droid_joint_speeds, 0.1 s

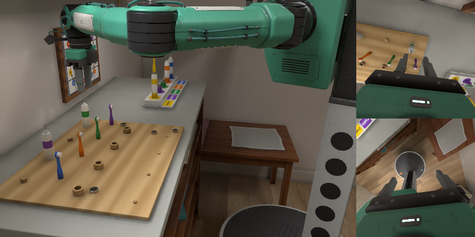R joints 117 46 -75 138 -52 97 -83, 302 -157 337, 0 0 -100, 0 -100 0, 110. L joints 91 67 -91 88 91 -90 43, 602 497 145, 0 -1 -100, 38 -92 1, 42. Torso joints 649. Base. Camera -154 1152 426, 49 -79 -38, -85 -53 2

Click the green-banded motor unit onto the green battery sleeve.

[0.01, -0.01, 0.00, -0.01, 0.01, 0.01, 0.00, 0.00, 0.00, 0.07, -0.06, -0.02, 0.00, 0.07, -0.09, 0.62, -0.005, 0.000, 0.000, 0.00]
